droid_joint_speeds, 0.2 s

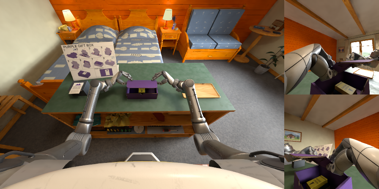R joints 18 16 -2 100 92 -53 -24, 648 -82 142, 10 89 -44, 69 26 68, 1, tips 15 30 134, 23 47 133, 3 48 134, -12 48 130. L joints 18 15 -2 99 92 -53 -24, 649 79 143, 10 -90 -43, -69 25 -68, 2, tips 15 -29 134, 25 -47 133, 7 -48 134, -11 -51 131. Torso joints 795. Base. Head 0 52. Camera 129 0 632, 61 0 -79, 0 -100 0

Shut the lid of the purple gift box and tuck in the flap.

[0.00, 0.00, 0.00, 0.00, 0.00, 0.00, 0.00, 1.00, -0.001, 0.007, -0.004, 0.003, 0.012, 0.005, -0.002, -0.006, -0.001, 0.000, -0.006, -0.005, 0.00, 0.00, 0.00, 0.00, 0.00, 0.00, 0.00, 0.98, 0.015, 0.042, 0.010, 0.001, -0.026, 0.009, 0.006, -0.019, 0.005, -0.001, -0.005, -0.002, 0.000, 0.000, 0.000, 0.00, 0.00, 0.00]
